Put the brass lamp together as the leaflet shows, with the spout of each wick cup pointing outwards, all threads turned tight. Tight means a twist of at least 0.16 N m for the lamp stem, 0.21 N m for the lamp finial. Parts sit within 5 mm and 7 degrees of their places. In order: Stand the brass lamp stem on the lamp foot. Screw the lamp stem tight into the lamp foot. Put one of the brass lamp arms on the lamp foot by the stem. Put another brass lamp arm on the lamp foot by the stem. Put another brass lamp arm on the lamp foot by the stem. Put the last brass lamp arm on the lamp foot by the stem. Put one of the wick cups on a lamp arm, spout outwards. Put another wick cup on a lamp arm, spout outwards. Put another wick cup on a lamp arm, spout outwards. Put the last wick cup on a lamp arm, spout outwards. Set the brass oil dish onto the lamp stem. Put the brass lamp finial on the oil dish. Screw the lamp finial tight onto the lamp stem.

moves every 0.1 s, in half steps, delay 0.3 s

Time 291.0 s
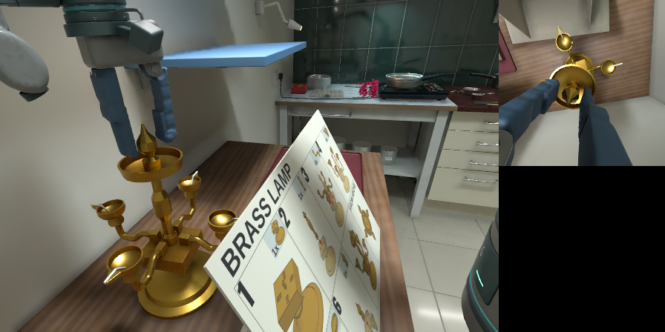C527 R461535332500600501442500418039e555453326

R521498502500388500500
R522496506500388498500
R521496508500388498500
R517496511500388500500
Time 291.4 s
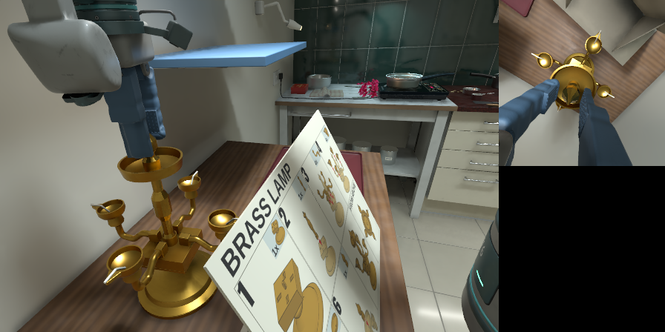C527 R465535332499600500528500404039e558450325

R515498513500388500500
R513496516500388500500
R509496518500388500500
R505498519500388500500
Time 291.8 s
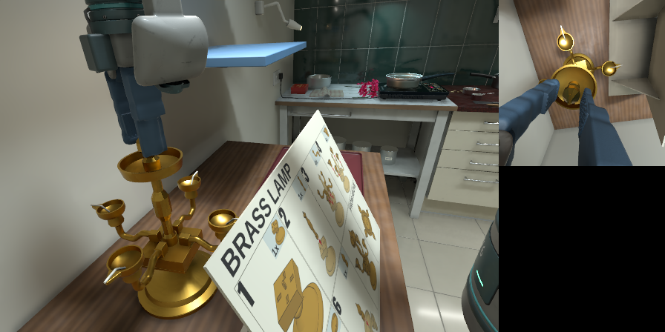C527 R467535333500600500584500445039e560448326

R503498518500388500500
R500498516502388500500
R496496518502388500500
R493496516502388501500
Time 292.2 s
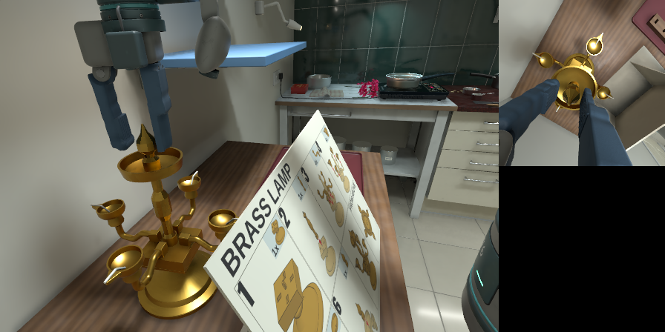C527 R468535337500600499598500522039e560448328

R491496513500392500500
R491498502500418500500
R492498495498450501461
R498498495501478502500
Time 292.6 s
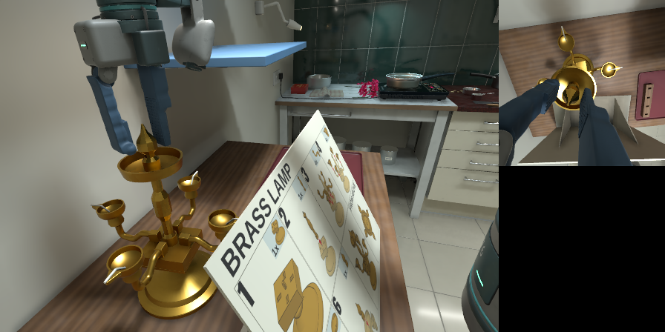C527 R466535340501600500553500585039e558450329

hold
hold
R504496501498508501500
R509496497498546501500
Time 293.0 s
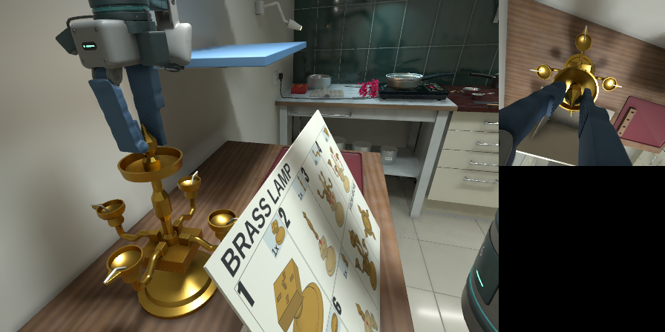C527 R465535339500600500532499595027e557451329

R513496493500588500500
R514496491498612501500
R512496489498616501500
R509496487499618501500
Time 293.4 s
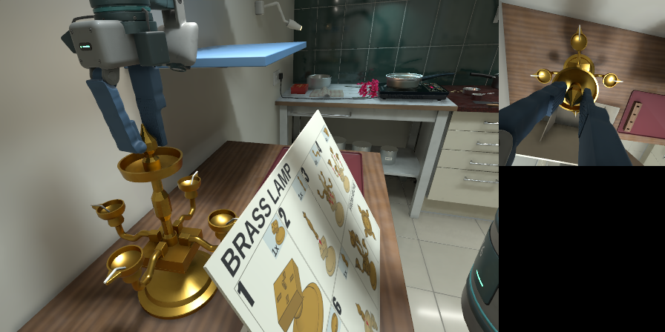C527 R466535339500600501567499574026e558450328

R506496485497618501500
R502496486497618501500
R499496486498616502500
R496496486498616502500
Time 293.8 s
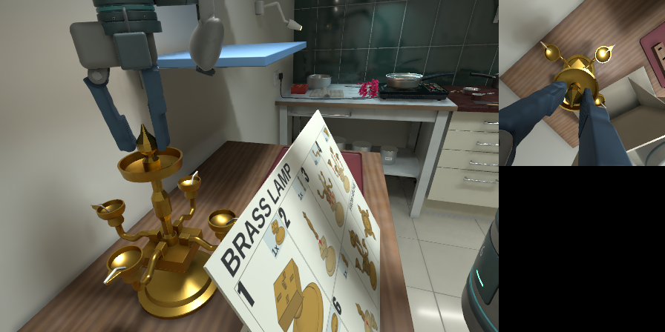C527 R467535337500600501600499510026e559448327

R494496487499616503500
R491496489499618503500
R490496492500618503500
R488496496499616502500
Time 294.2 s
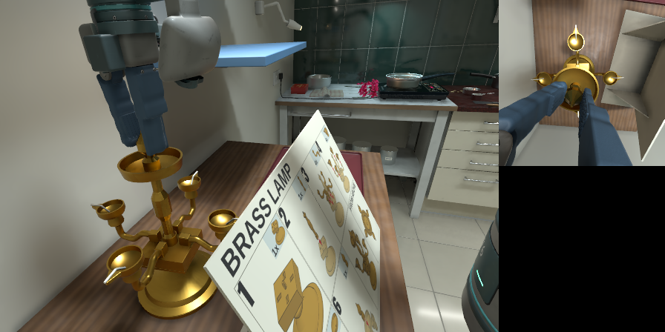C527 R466535334501600500567500426026e559449326

R487496499499616502500
R487496501500618502500
R488496504500618502500
R489496506500616502500
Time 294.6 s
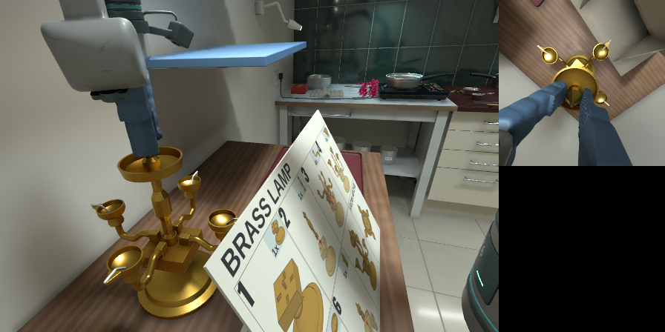C527 R464535333501600500500500400026e557451326

R490496511501616502500
R492496513501616502500
R495496514501618501500
R498496515502618501500
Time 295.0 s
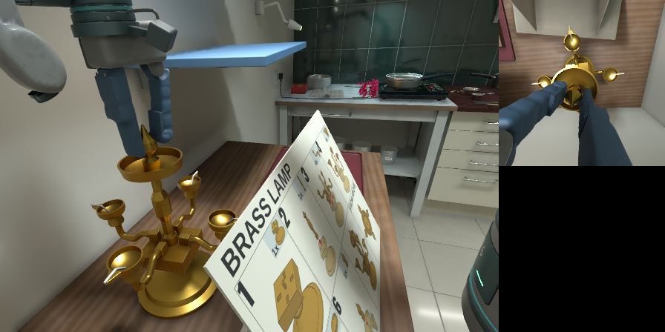C527 R461535334500600499419500441026e555453326

R501496517502618501500
R504496517502616500500
R508496515500616500500
R511496513500616500500
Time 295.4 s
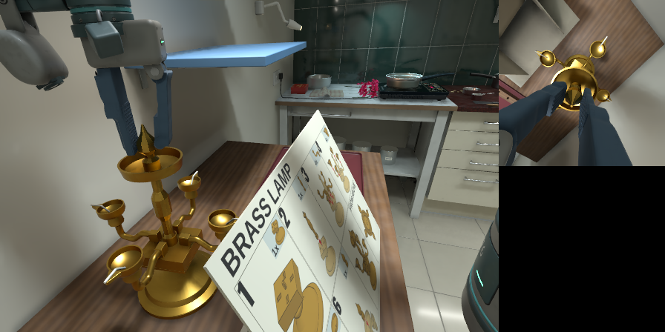C527 R460535336500600500401500511026e554454328

R513496511499618498500
R516496509499618499500
R515496506500610497500
R512496503499570497500
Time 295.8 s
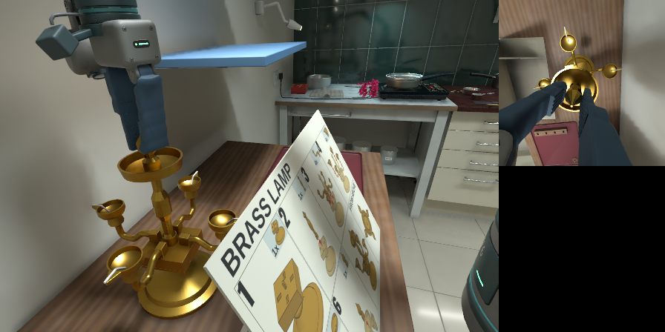C527 R462536339500600500441500581026e555453329

R508496502499528498500
hold
hold
R504496500500500500512
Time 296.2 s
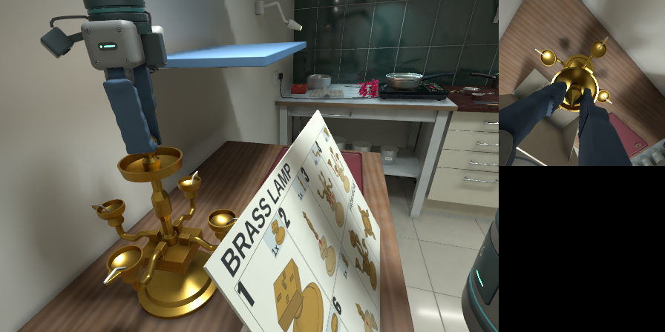C527 R463536339500600500490500599026e556452329

hold
hold
hold
R504498500498498500500
R502498504498486500500
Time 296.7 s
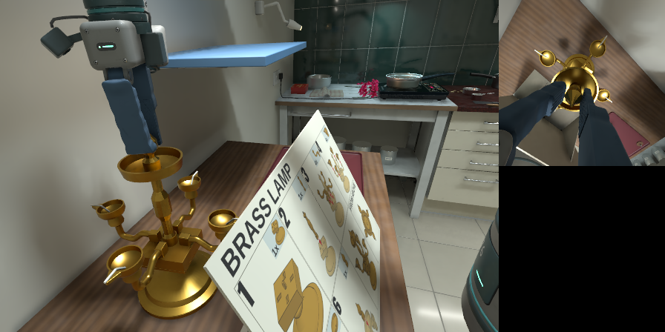C527 R463535339500600501490499600038e556452329

R497498508500468500500
R493498505500436500500
R490496498500408502500
R488496492499392502500
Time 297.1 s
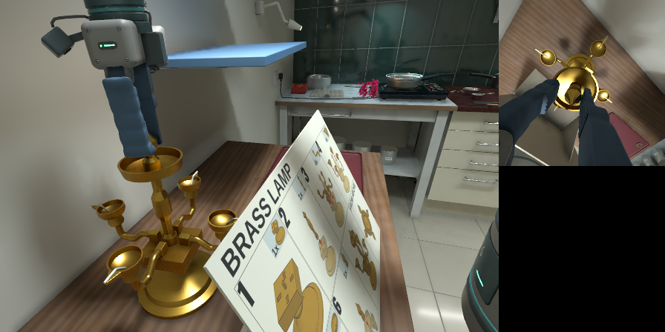C527 R463535340501600500484500599039e555453329

R491496488500388500500
R493498486500386500500
R497498482501388502500
R500496482499388503500
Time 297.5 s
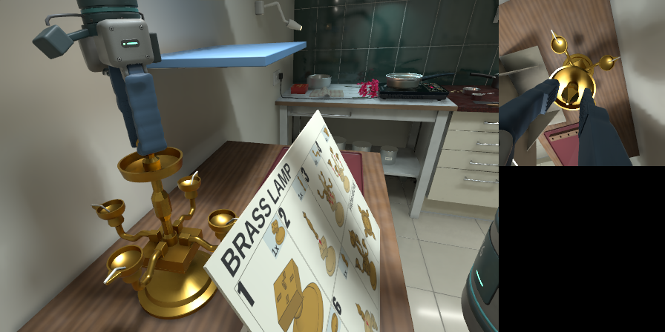C527 R460535339501600500420500561039e553455329

R504496483500388500500
R507496484500388500500
R511498483500388500500
R514496486500388500500
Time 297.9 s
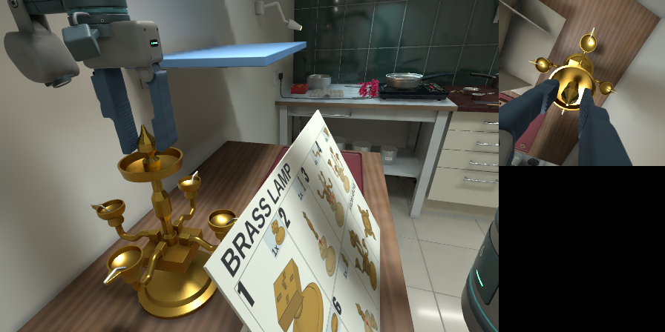C527 R459535336500600500400500495039e553455327

R516496489500388500500
R517498491500388500500
R520496493500388500500
R521496498500388500500
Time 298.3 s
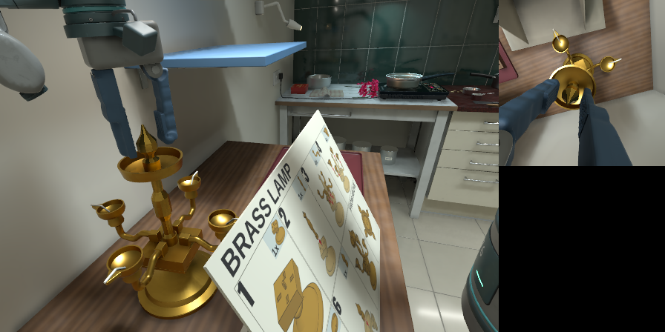C527 R461535333500600501434501424039e555453325

R523496501500388500500
R520498506500388498500
R519498508500388498500
R517498511500388500500
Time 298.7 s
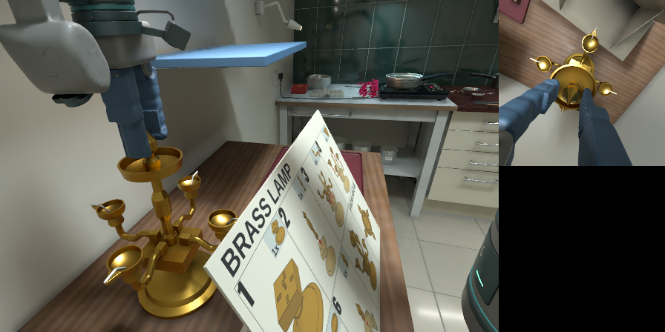C527 R464535332499600500519501402039e558450325

R515496513500388500500
R513494516500388500500
R509496518500388500500
R507498519500388500500
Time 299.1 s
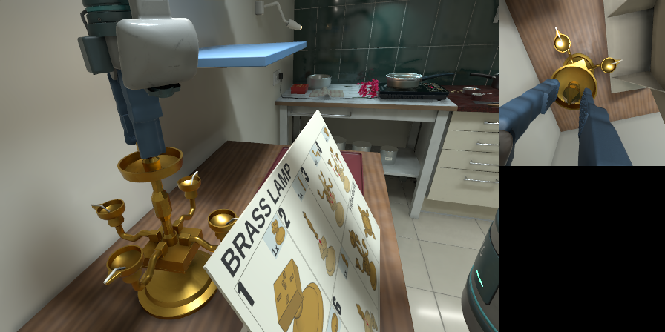C527 R467535334500600500584500445039e560448326

R503498518500388500500
R500498518502388500500
R496498518502388500500
R492496514500388500500
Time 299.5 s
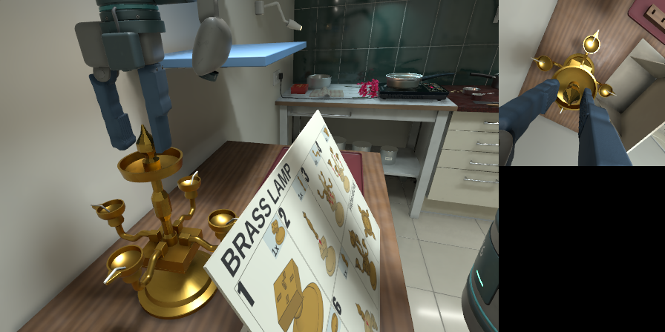C527 R468535337500600499599500512039e560447328

R490496510500392500500
R493498504500418500500
R493498497501450502461
R498496495501478502500
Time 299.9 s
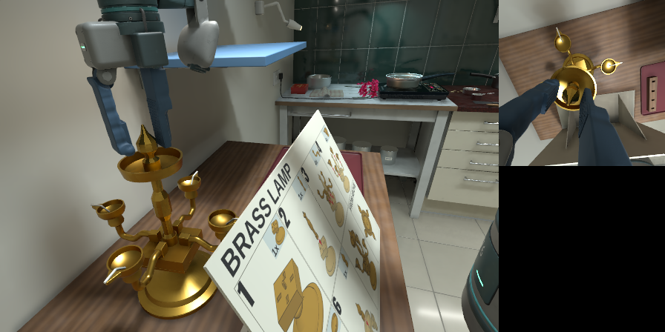C527 R466535340501600500560500580039e558450329

hold
hold
R504496501498508501500
R508496497498546501500
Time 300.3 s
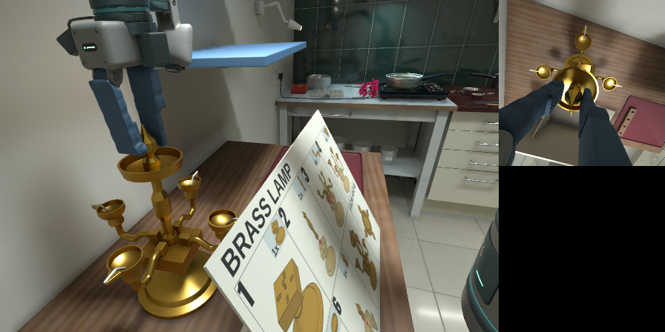C527 R465536339501600500532500595027e557451329

R513496493498590501500
R514496491498612501500
R512496489498616501500
R508496488499616501500
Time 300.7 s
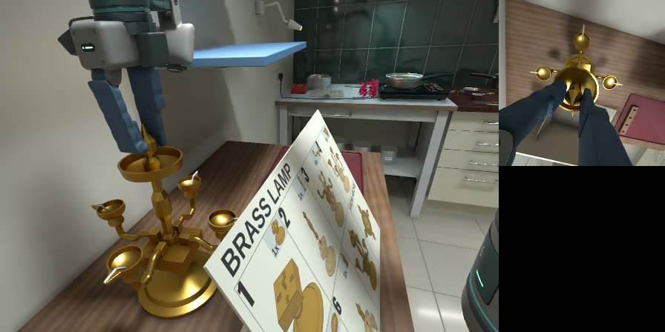C527 R465536339501600500551499586026e558450328

R505496487499618502500
R502496486499618502500
R499496486498618502500
R496496486498616502500
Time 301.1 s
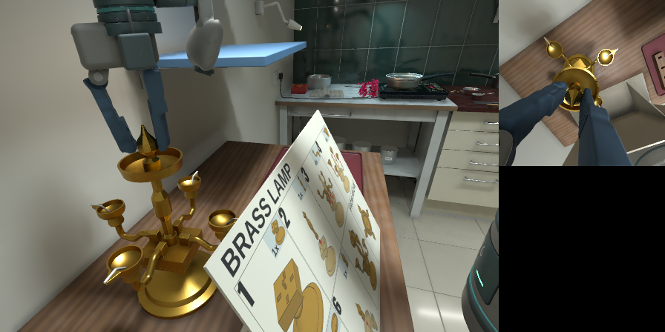C527 R467536337501600500598499521026e559449327

R494496489499616503500
R492496491499616503500
R490496492500618503500
R488496496499618502500
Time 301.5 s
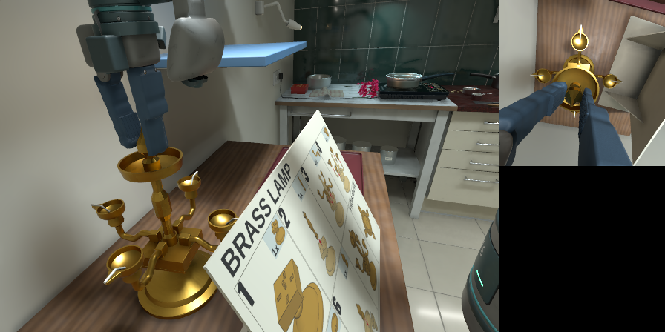C527 R467536334501600500581500441026e558449326

R487496499499616502500
R487496501500616502500
R488496504500616502500
R490496508500618502500
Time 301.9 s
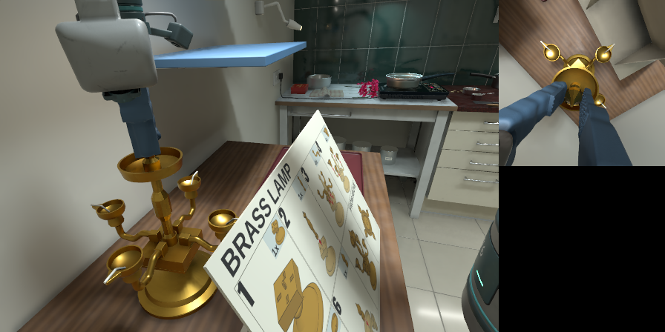C527 R464536333501600500510500400026e556451326

R491496510501618502500
R494496512501618502500
R495496514501616501500
R498496515502616501500
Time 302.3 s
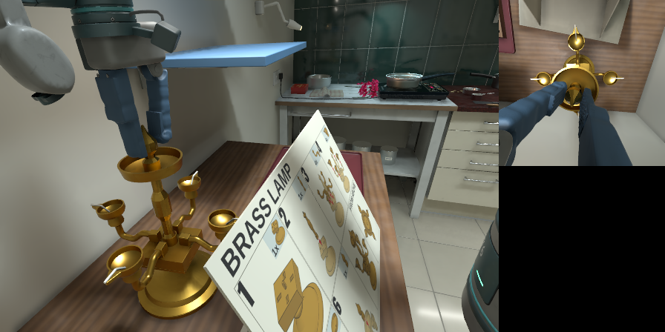C527 R462536333500600500433500426026e555453326

R501496515500616500500
R504496515500618500500
R508496515500618500500
R511496513502616499500
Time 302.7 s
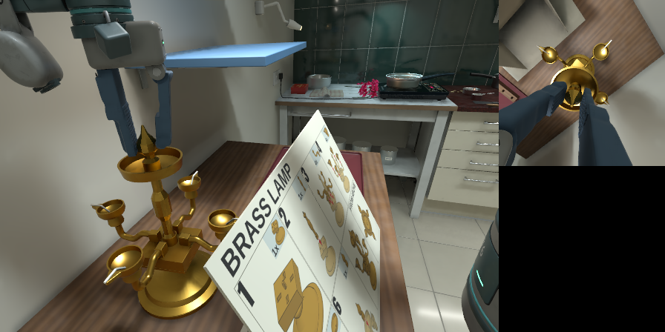C527 R460536336500600500400500500026e554454328

R513496511501616497500
R515496508499618499500
R515496506500610500500
R512496503498570499500
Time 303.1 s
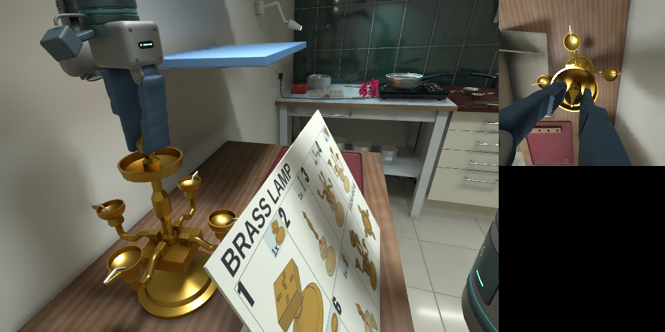C527 R461536338500600500433500574026e555453329

R508496502499528498500
hold
hold
R504496500500500500512
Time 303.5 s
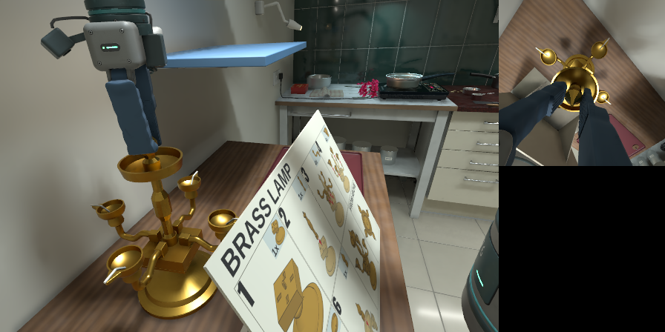C527 R463536339500600500489500599026e556452329

hold
hold
hold
R502498500498498500500
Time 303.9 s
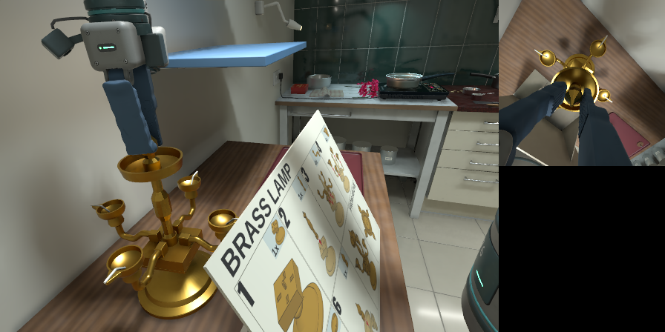C527 R463536339501600501490499600030e556452329

R502498504500486500500
R499498508500470502500
R493496505500438502500
R490496498500412500500
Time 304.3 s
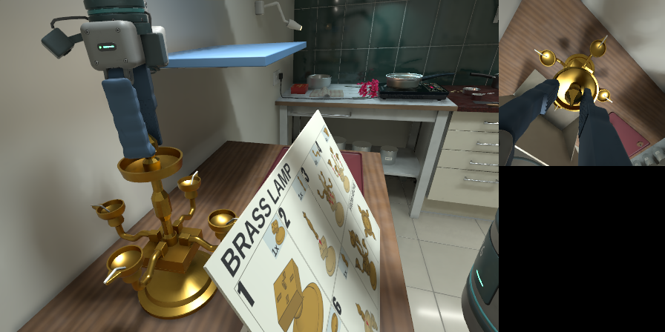C527 R463536340501600500489500599039e556452329

R488498492500396500500
R491498488500394500500
R495496488500394500500
R497496487500394500500
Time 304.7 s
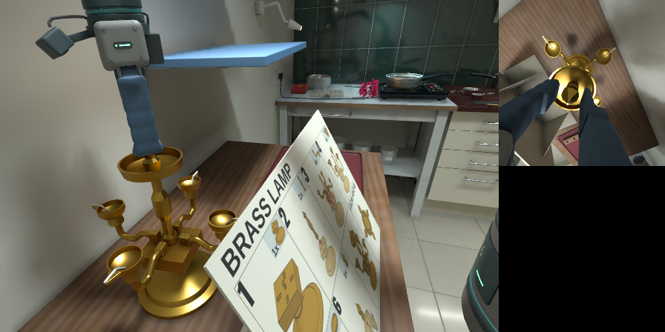C527 R461536340501600500444500583039e554455329

R500496484498394501500
R501498483499394503500
R504496483500394502500
R509496485500394500500
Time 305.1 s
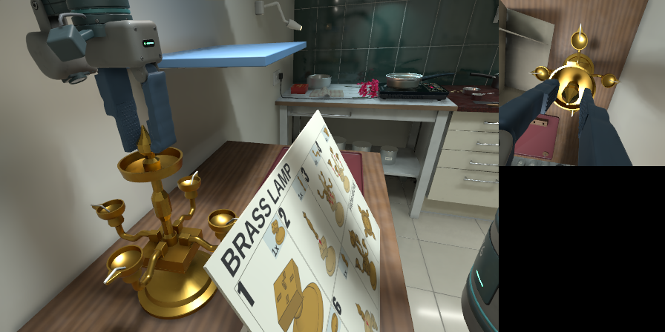C527 R459536337501600501402501521039e553456328

R512496485500394500500
R515498487500394500500
R516496489500394500500
R517496492500396500500
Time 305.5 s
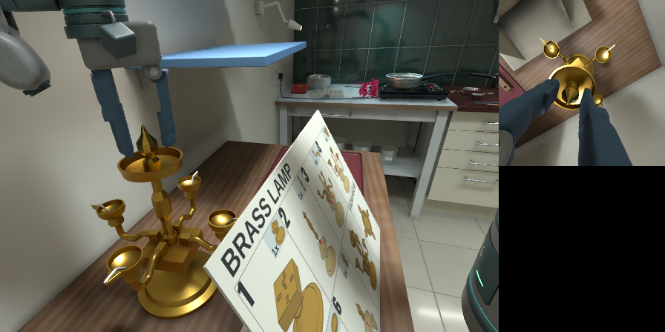C527 R460536334500600500415500448039e554454326

R519496496500396500500
R519498499500400500500
R515498503500422500500
R510496510500450500461
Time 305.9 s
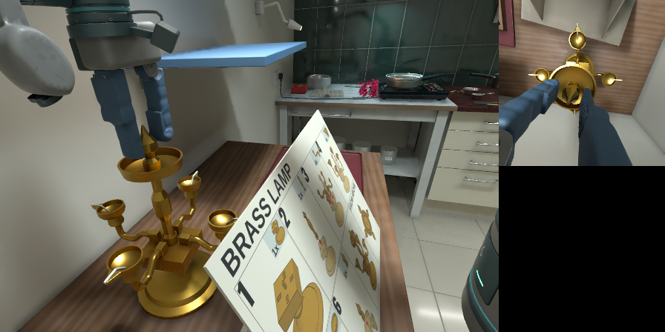C527 R462536332500600500473500404039e556451325

R507496509500478500500
hold
R504498501500500500500
R502498500500506500500
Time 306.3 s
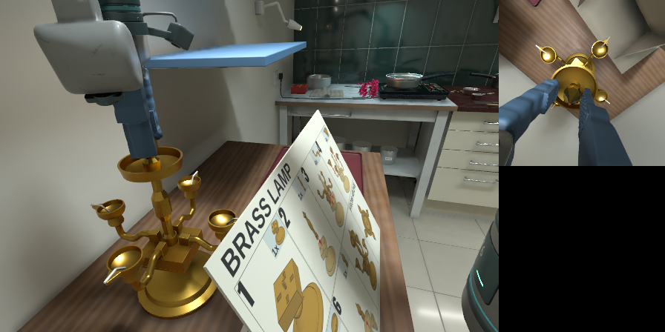C527 R464536333499600500522500403038e558450326

R498498500500542500500
R494498501500580500500
R492498503500602500500
R492498504500604500500
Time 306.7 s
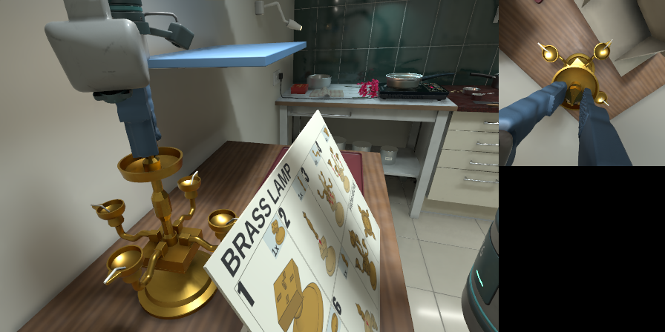C527 R464536333500600500519500402026e557450326

R493498506500604500500
R494498507500604500500
R495498511500606500500
R497498511500606500500
